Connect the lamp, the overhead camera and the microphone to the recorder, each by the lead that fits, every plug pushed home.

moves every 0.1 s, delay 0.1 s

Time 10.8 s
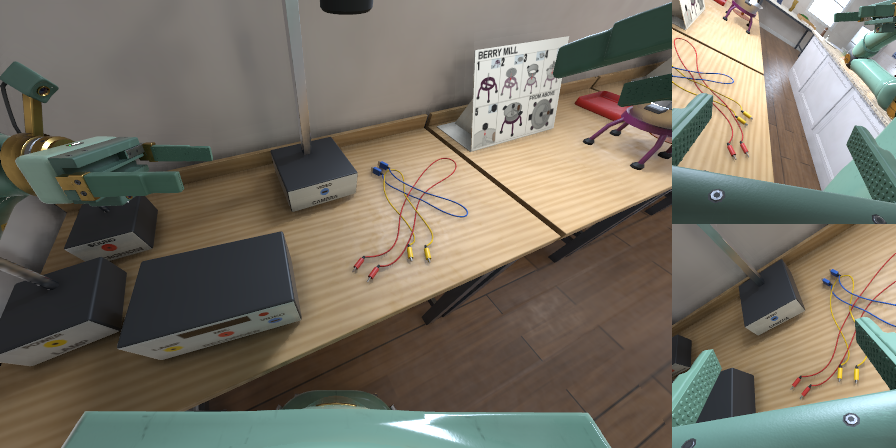C551 R554518306460555573592530527110e628538266 L455543310598512516519465408110e376580249 E500551

hold
E508498
E530495
E561489
E594483
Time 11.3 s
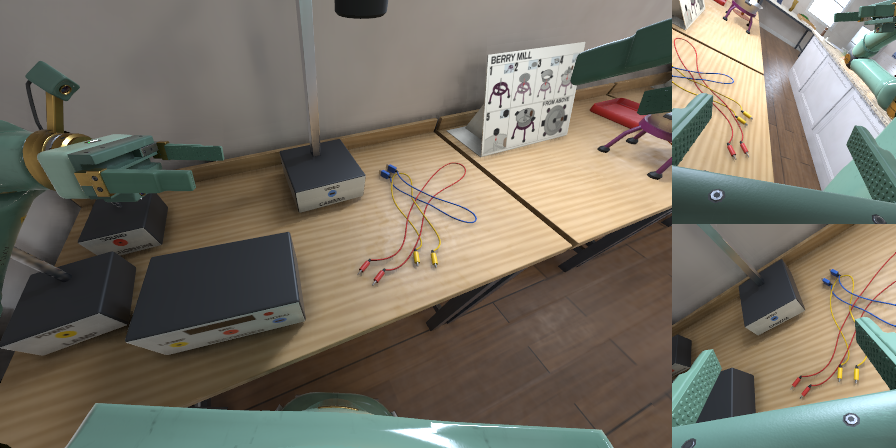C550 R559518302465555576593530521110e630538256 L460544313599512510513465407110e377580257 E504551

E621478
E639475
E645474
E640475
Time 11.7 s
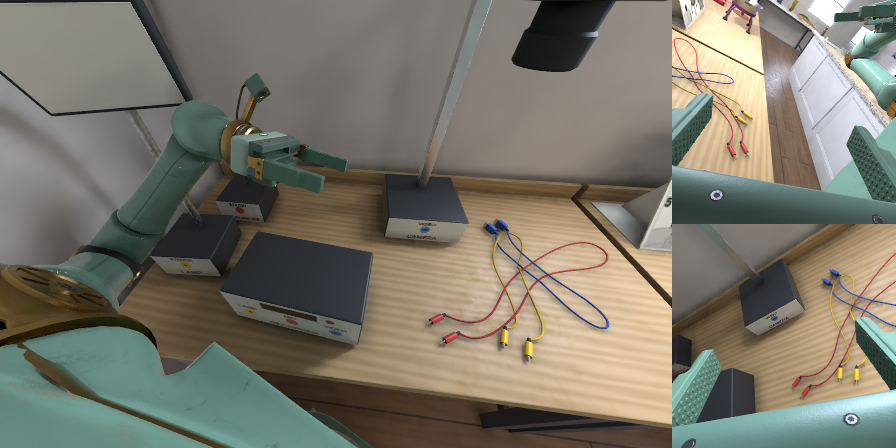C545 R586520261508555583591530471110e625540186 L506545319590512459465465413110e406582313 E534545

E623478
E596483
E562489
hold
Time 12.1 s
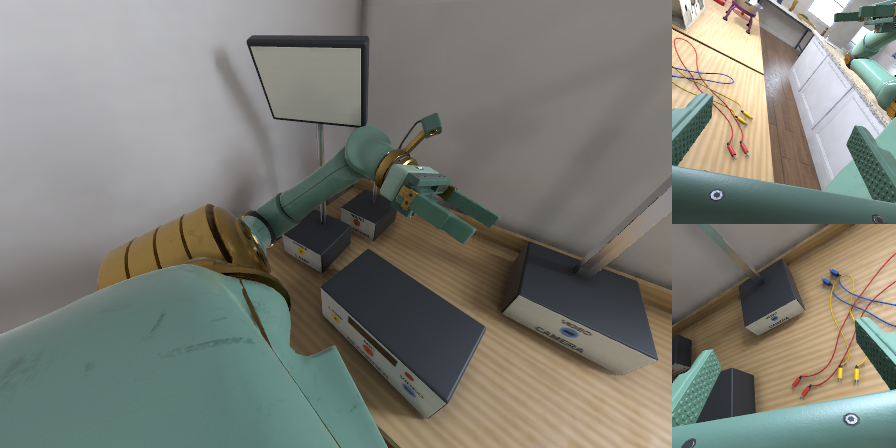C540 R589522212548555568565530430110e586541128 L549547303558512420427465442110e459584346 E563540

hold
hold
hold
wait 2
R502500491 L502508501500498500500
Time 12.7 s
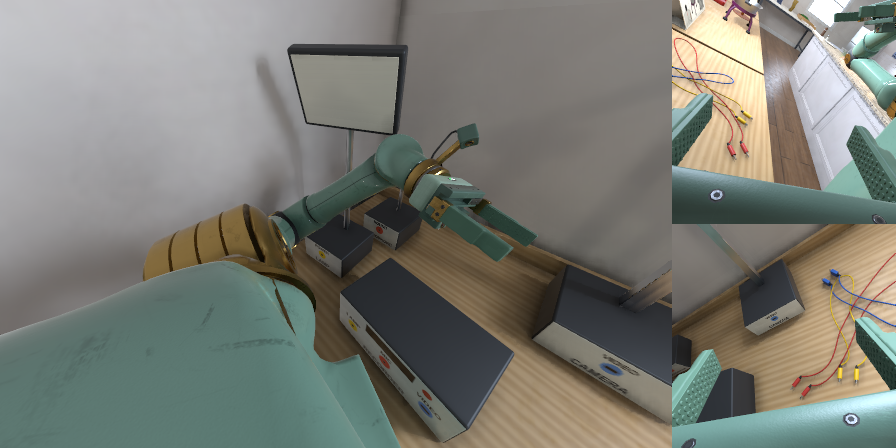C539 R588522205553555565560530426110e579542121 L554548299552512416423465447110e468584349 E568539

R506499482500499499500 L505517502501495499500
R510499473 L507523503502493498500
R513498467500499500500e475517478 L509527505502491499500
R514497467500499500500 L508525505501492499500
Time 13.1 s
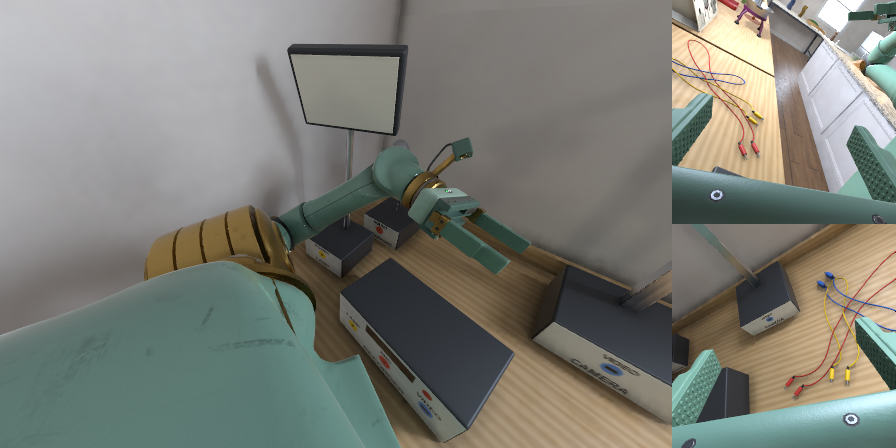C539 R591522198553554565561530426110e572545115 L556554300558512419426467442110e464587346 E568539

R514498469 L506518505501494499500
R511501474499501500500 L503510503
R506503481499502501500
R503502490
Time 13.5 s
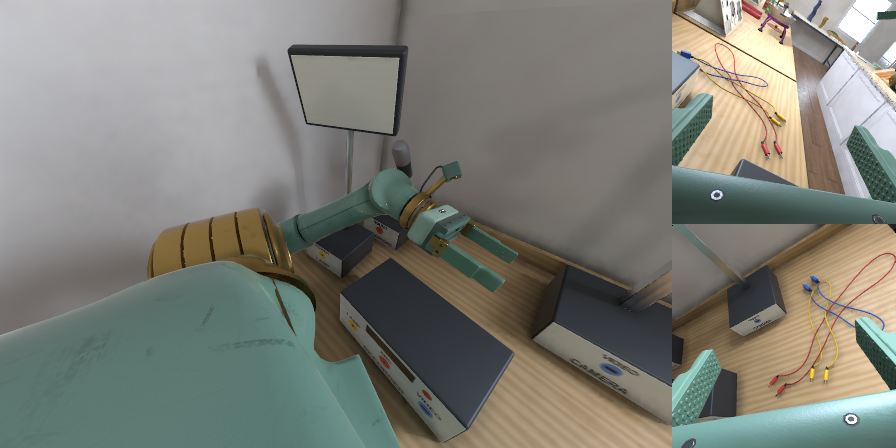C539 R597522185552554566561530427110e565553110 L559563302565513425431469435110e460590343 E568539

R501501497
hold
hold
R499500499
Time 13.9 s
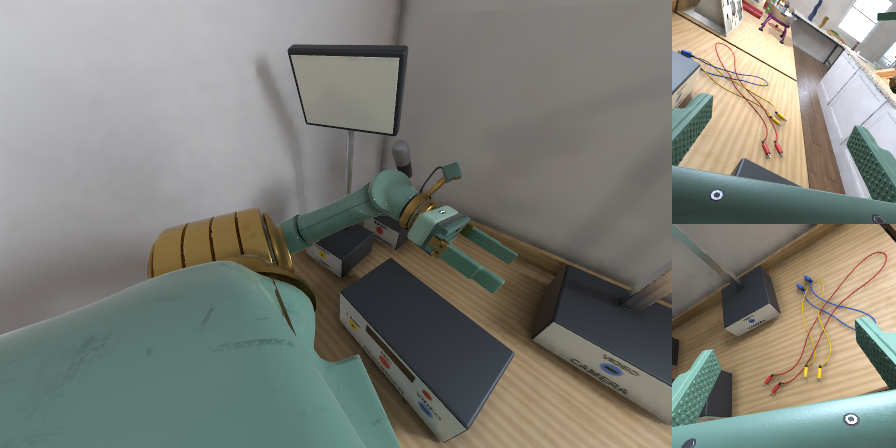C539 R598522182553555565560530426110e565554110 L559563301565513425431469435110e460590343 E568539

B500496504
B501489511
B501481520
B502473527
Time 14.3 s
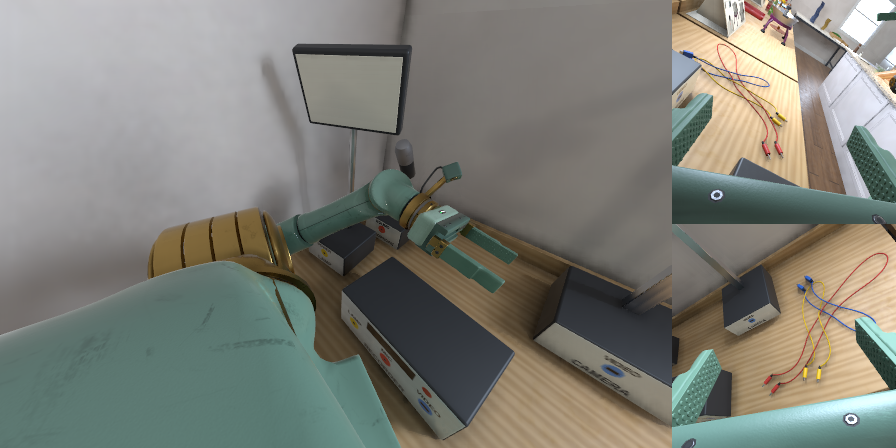C539 R597522182553555565560530426110e564554110 L559563301565513425431469435110e461590343 E568539

B502466534
B503460541
B504455546
B504450550
